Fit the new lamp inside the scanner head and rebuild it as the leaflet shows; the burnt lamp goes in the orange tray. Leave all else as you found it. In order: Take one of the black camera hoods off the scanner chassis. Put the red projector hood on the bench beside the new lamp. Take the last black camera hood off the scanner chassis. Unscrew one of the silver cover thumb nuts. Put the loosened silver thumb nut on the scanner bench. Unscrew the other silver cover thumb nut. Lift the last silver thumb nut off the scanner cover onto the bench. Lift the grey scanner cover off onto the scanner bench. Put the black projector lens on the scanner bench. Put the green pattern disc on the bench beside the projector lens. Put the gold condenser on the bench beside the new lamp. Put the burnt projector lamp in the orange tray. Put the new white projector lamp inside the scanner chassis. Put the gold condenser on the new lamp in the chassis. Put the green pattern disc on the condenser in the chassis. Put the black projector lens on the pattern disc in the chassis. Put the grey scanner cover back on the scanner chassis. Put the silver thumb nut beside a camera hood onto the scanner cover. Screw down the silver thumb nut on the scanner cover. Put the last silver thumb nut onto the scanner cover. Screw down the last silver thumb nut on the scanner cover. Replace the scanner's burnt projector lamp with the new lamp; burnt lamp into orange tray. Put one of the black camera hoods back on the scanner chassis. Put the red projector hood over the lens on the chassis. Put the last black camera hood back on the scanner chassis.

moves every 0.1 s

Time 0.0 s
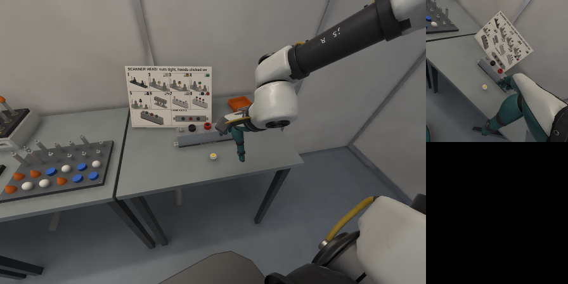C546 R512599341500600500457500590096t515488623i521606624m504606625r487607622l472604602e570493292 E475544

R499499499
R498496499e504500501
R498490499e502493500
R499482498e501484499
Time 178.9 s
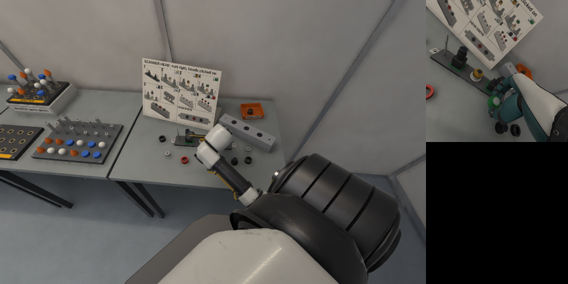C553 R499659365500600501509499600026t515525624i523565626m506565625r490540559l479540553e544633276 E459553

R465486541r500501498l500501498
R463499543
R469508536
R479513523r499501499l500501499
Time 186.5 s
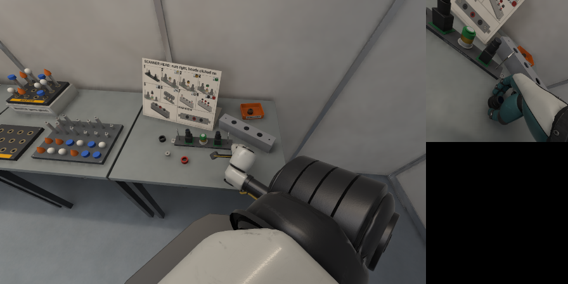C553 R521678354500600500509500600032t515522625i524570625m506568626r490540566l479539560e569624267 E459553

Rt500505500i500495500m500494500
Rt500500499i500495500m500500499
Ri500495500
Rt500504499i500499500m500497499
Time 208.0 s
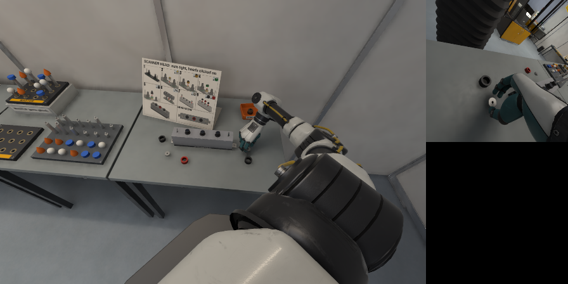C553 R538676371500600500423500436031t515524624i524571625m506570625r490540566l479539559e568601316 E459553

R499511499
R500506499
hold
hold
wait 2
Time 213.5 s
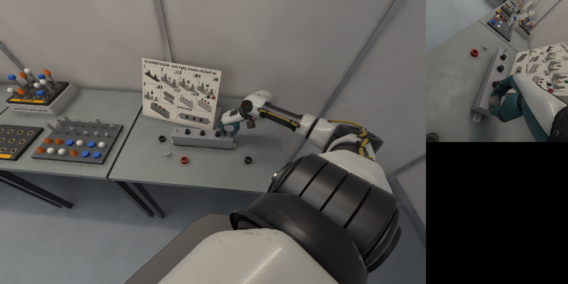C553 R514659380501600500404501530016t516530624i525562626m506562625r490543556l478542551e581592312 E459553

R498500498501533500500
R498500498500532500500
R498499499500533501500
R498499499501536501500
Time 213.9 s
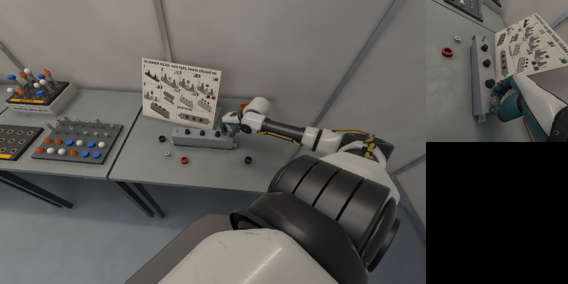C553 R514659379500600500428500569016t515530624i525562626m506562625r490543556l478542551e585592306 E459553

R498499498501540500500
R498499499501543500500
R498500499501548500500
R498499499500552500500
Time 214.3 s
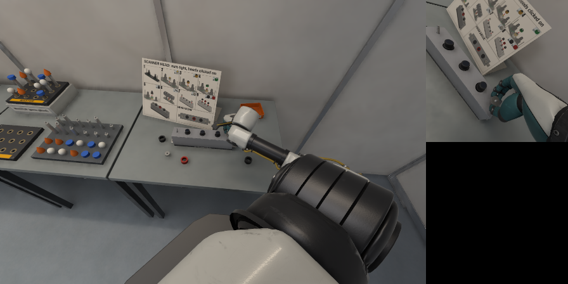C553 R514659379500600500484499599016t515530624i525562626m506562625r490543556l478542551e575611296 E459553

R499499500500555500500
R499499500500555499500t502516495i497490497
R498499499500556499500
R499499499500555499500
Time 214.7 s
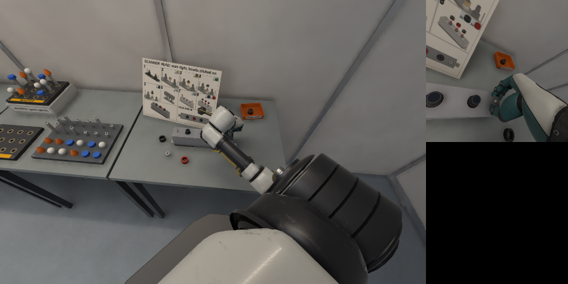C553 R514659379499600500559500580017t516530624i523562626m506562625r490543556l478542551e547628293 E459553

R499499499500555499500
R499499499500548499500
R499499499500529499500
hold
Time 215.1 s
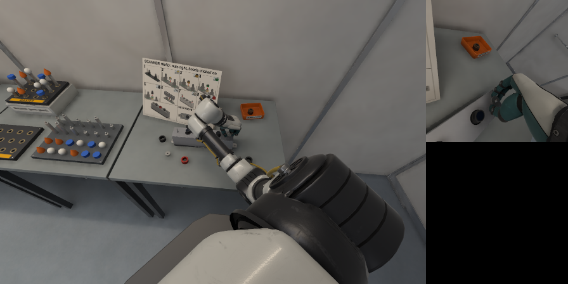C553 R514659379500600500592500538017t515530624i523562626m506562625r490543556l478542551e529627300 E459553

R499498498500502500500
hold
R499499499
R499498499500499500500t501511497i499493498m500495499
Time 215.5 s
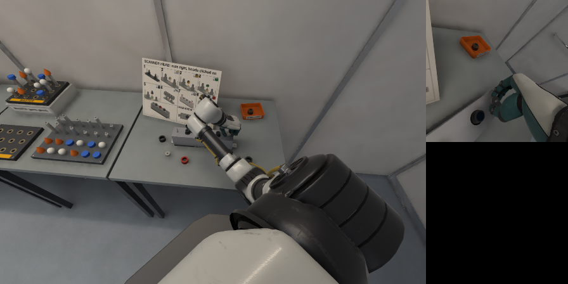C553 R514659379500600500593500538017t515530624i523562626m506562625r490543556l478542551e528627300 E459553

R499496499500496500500t500503500i500498500m500499500
R500494499500488500500t500498500i500501500m500501500
R500495499500471500500t500496500i500503500m500503500
R500496499500455500500t500495499i499504499m500505499
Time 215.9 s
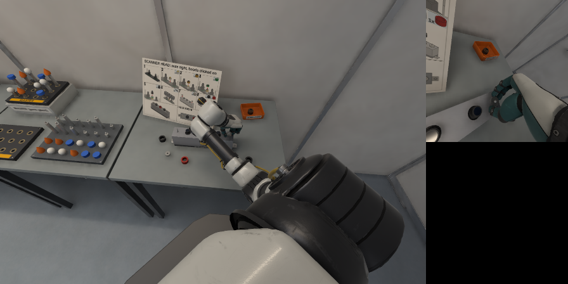C553 R514658379500600500578500563023t515527624i523565626m506565626r490543556l478542551e533628297 E459553

R500498499500447500500t500497500
R500498499500446500500t500499500i500504500r500499502l500499501
R499498499500446500500i501502500r500499504l501498503
R499498499500446501500l501498506
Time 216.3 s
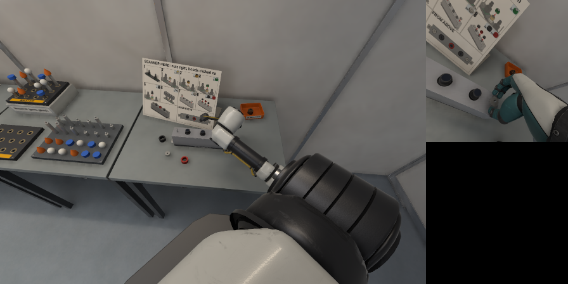C553 R514658380501600500510500599028t516525624i524569626m506568625r490542559l478540553e558624293 E459553

R498499499500446501500r500499506
R498499499499447501500
R498498499499453501500r500499505l500500502
R499497500500458501500r500500502l500500502
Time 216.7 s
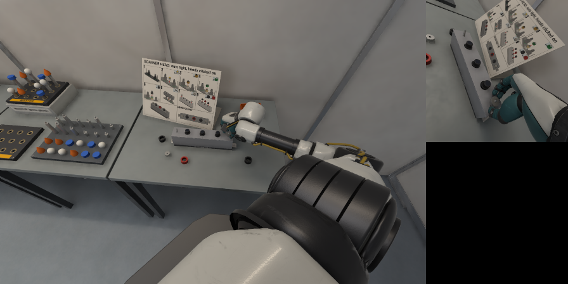C553 R513658379501600500442500581028t516525624i524569626m506568625r490540565l479540558e582600301 E459553

R499498501500462501500m500501501r500500502
R500498501499466500500
R500498501499469500500
R500498501499469500500
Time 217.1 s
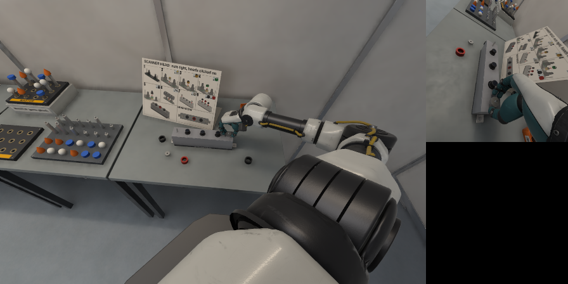C553 R514658379501600500410501544029t516525624i524569626m506569626r490540566l478540559e585588309 E459553

R500498500500468500500
R499498500500467501500
R499498499499463500500
R500498499499456500500
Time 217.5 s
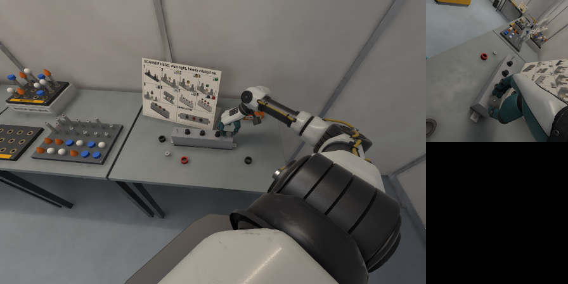C553 R514658379501600500400501494029t516525624i524569626m506569626r490540566l478540559e577594314 E459553

R499499499500451500500
R499499499500449500500
R499499499499454499500
R499500499499466498500
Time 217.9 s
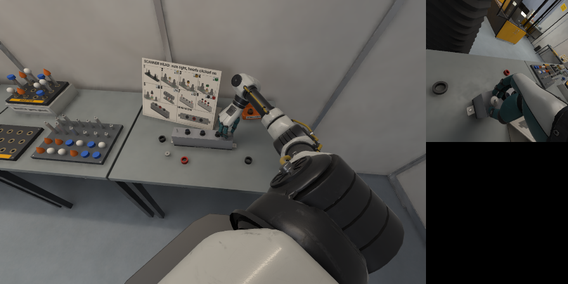C553 R514658379499600500426499433029t516525624i524569626m506569626r490540566l478540559e555604322 E459553

R500501498499479498500
R501501498
R501499498500498499500
hold
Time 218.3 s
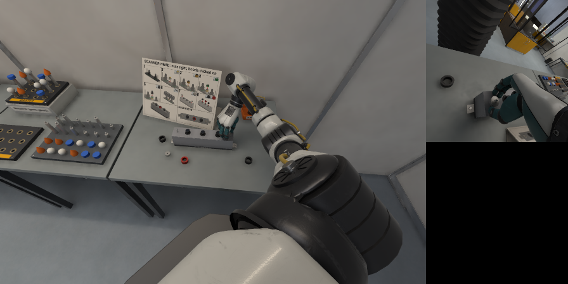C553 R514659379500600500435500424029t516525624i524569626m506569626r490540566l478540559e547605324 E459553

hold
Rt499505500i500494500m500494500
hold
Ri500494500m500494500
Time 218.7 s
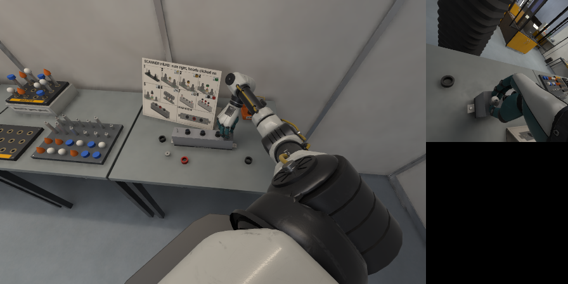C553 R514659379500600500435500424021t515528624i524564626m506564626r490540566l478540559e547605324 E459553

Rt500499500i500494500m500494500
Rt500501500i500498500m500499500
Rt501507498i499497498m500497498r500500499
Rt501515496i499495498m500495497r500500497l501500498
Rt502519494i498492497m500492496
R500499499501510500500t502517495r500500497l501500497
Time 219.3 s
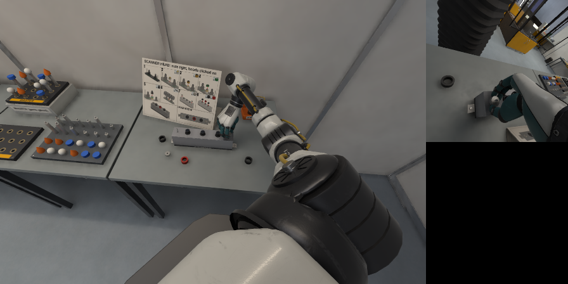C553 R514659379500600500435500424017t515530624i524562625m506562625r490540564l479540557e547605324 E459553

R500499499501531500500i498491497m500491496r500500497
R501498499501547500500m500492497r500500497l500500498
R501498499501551500500r500500497l500500498
R500498499501549501500
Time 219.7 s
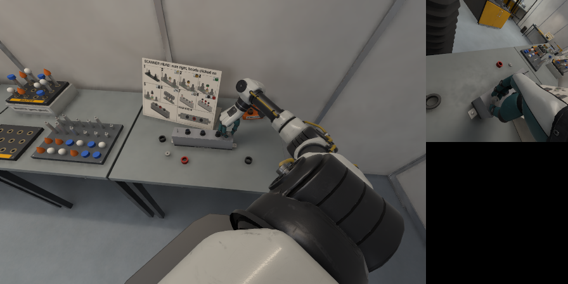C553 R514659379501600500405501470017t515530624i524562625m506562625r490540560l479540555e567601317 E459553

R499498499501545501500r500501497l500501498
R499498499500539501500
R499499499500536501500
R499499499501534500500r500501498l500501498
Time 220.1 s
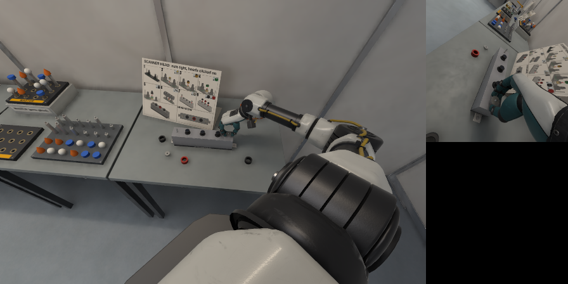C553 R514659379500600499404501529017t515530624i524562625m506562625r490541558l479541553e582591311 E459553

R498498498501532500500
R498498499501532500500
R498498499501534501500m499491496r499502499
R498498499501535501500
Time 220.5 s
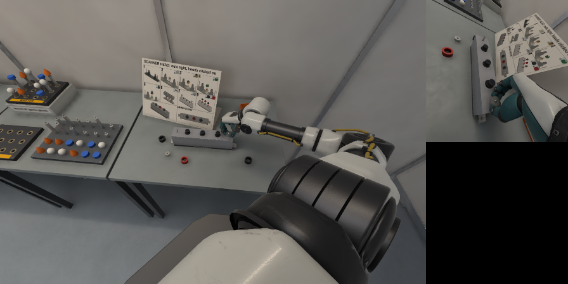C553 R514659379500600500428500569017t515530624i524562625m506562625r490542556l478542551e585593305 E459553

R498498499501537500500
R499498499500544499500
R499498499500552500500
R499498500501556500500
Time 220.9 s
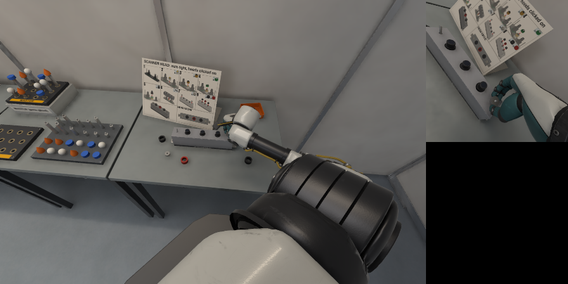C553 R514659379499600500482500598017t515530624i523562625m506562625r490543556l478542551e573613295 E459553

R499498499501558499500
R499498499500557499500
R499498499499557499500
R499498499499558499500
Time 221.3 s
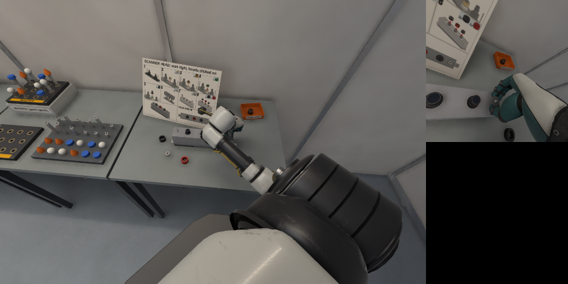C553 R514659379499600501560500580017t515530624i523562625m506561625r490543556l478542551e544628293 E459553

R499498499500556499500
R499497499500537499500
R499497499499515499500
hold
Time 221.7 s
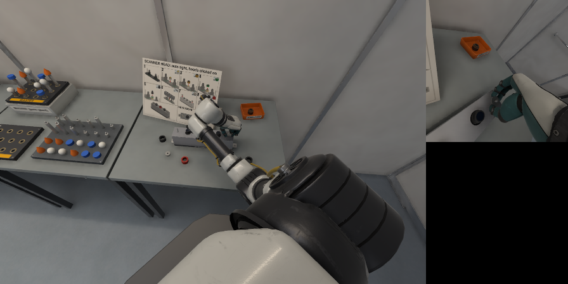C553 R515659379500600501593500537017t515530624i523562625m506561625r490543556l478542551e529627300 E459553

hold
R499496498500497500500t501513496i499493498m500494498
R499495498500491500500t500505499i500497499m500498499
R500495499500474500500t500499500i500501500m500501500
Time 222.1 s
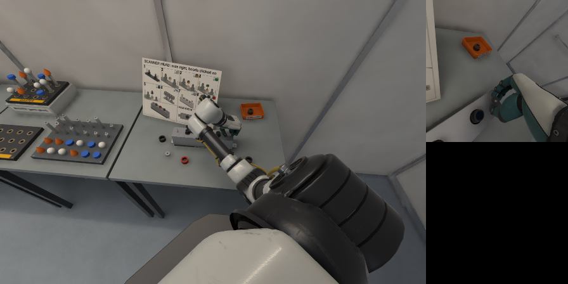C553 R514659379500600500591500543017t515530624i524562625m506562625r490543556l478542551e529627299 E459553

R500495499500457500500t500497500i500503500m500503500
R500496498500448500500t500496500i500504500m500504500
R500498498500445500500
R500499499500446500500t500499500i500503500m500503500r500499501l500499501
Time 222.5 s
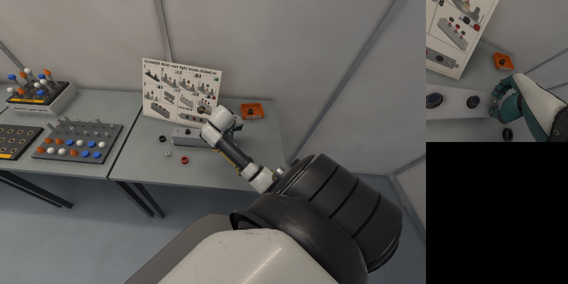C553 R514658380500600500543500590025t515526624i524566625m505566626r490543556l478542551e550627293 E459553

R499499499500445500500r500499502
R498499499499445500500r500498506l501498505
R498499498499446500500m501501500r500499504l501499504
R498499499499452501500r500499506l501498504
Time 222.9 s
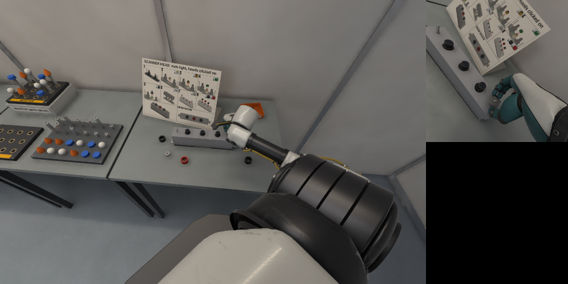C553 R514658379502600501466500594028t515525624i524568625m506568626r490541560l478540555e578608298 E459553

R498499499499457501500r500499505l500500504
R499499500499462501500
R500498500499466501500l501500502
R501498501499468500500r500500501l501500501
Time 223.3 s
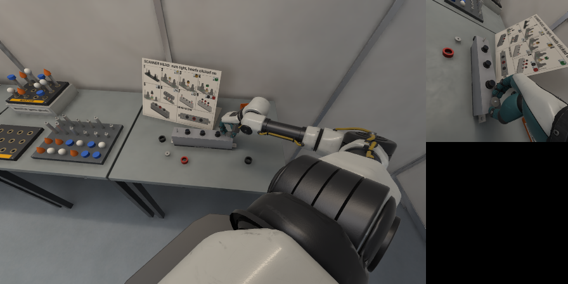C553 R514658379501600500420500560028t515525624i524568625m506568626r490540565l478539559e586589307 E459553

R500499501499469500500
R499499500499469501500
R499498499500467501500
R500498499500464500500
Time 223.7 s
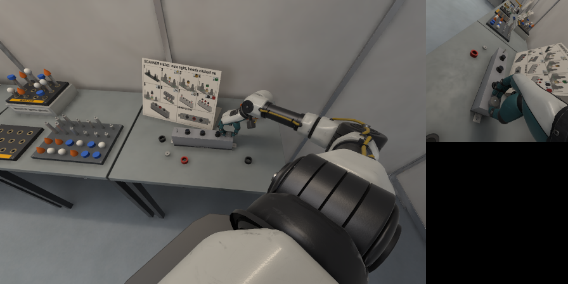C553 R514658379500600500402500518028t515525624i524568625m506568626r490540566l479539559e581590312 E459553

R500498499500459499500
R499498499499453500500
R499499499499450500500
R499499499499451499500
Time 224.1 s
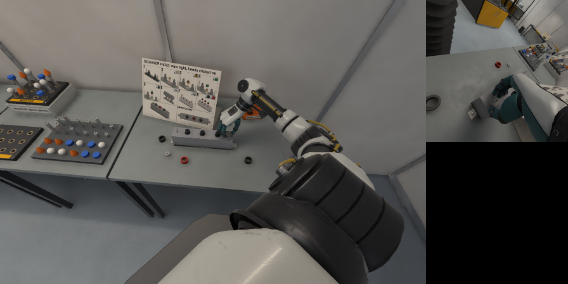C553 R514658379499600501411500455028t515525624i524568625m506568626r490540566l479539559e562602319 E459553

R499500499499463499500
R499501498499476499500
R501501498500488498500
hold
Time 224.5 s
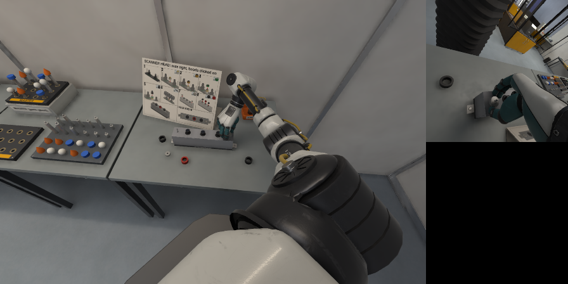C553 R514659379499600500435499424028t515525624i524568625m506568626r490540566l479539559e548605324 E459553

hold
hold
Rt500505500i500495500m500494500
hold
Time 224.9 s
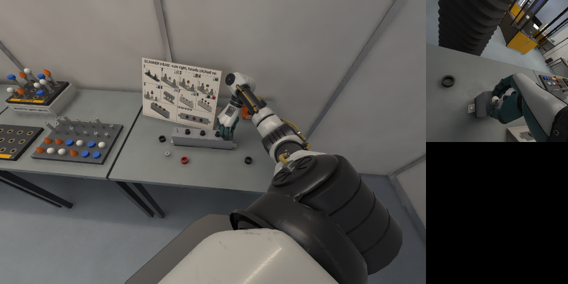C553 R514659379500600500435500424025t515527624i524567625m506567626r490540566l479539559e547605324 E459553

Ri500495500m500494500
Rt500499500i500495500m500499500
Rt500504499i500498499m500497498
Rt501511497i499496498m499494497r500500498l500500498
Rt501516496i499494498m499492497r500500497
Rr500500497l501500497
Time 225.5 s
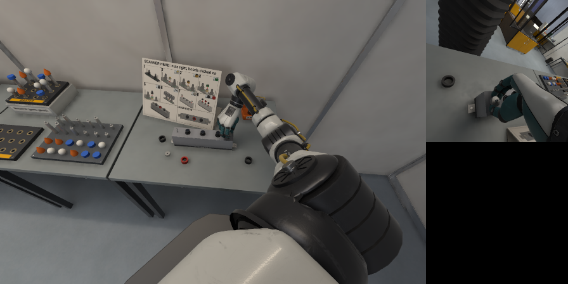C553 R514659379500600500435500424018t515530624i524562625m506563625r490540564l479539558e547605324 E459553

R499498498500505500500m500492497r500500497
R500498499501524500500t501514496i499493498r500500497l501501498
R500498499501543500500t501515495r500500497l500500498
R500498499501551500500t501516495m500491497r500500497l500500498
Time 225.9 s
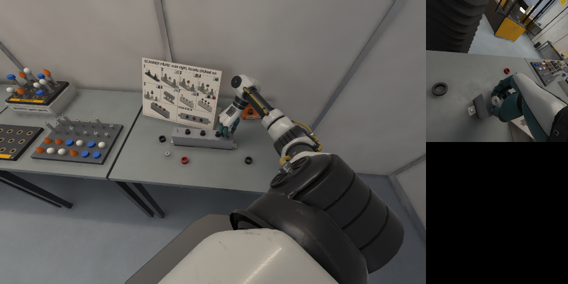C553 R514659379501600500414501448017t515530624i524562625m506563625r490540561l479540555e559603320 E459553

R500498499501551501500i498492497l500500498
R500498499501546501500r500501497l500501498
R499498499501541501500l500501498
R499499499501537501500
